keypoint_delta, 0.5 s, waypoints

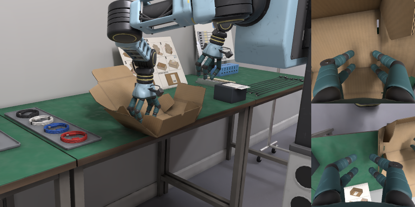R 216 262 1383, -24 97 3, -73 -16 -66, 26, tips 18 -21 131, 19 21 131, -19 21 131, -19 -20 131. L -30 389 1178, 0 100 2, -74 1 -68, 39, tips 18 28 131, 19 -27 131, -19 -27 131, -19 27 131. Base. Camera 426, 1 27 96, 100 -3 0

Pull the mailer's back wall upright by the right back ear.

R471487475480482555476490545t500500500i500500500m500500500r500499501 L527525498503500491509500497t500501500i500500500m500499500r500501500 B500500500
